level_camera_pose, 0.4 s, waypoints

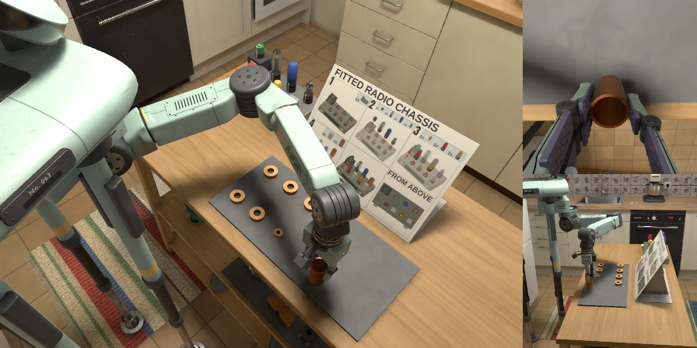R 131 821 401, 0 100 0, 68 0 -74, 37. Base. Camera 908, 0 77 63, 100 0 0
R533705350500600500568500426037 B500500500

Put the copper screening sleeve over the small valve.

R521697384500600500568500426029
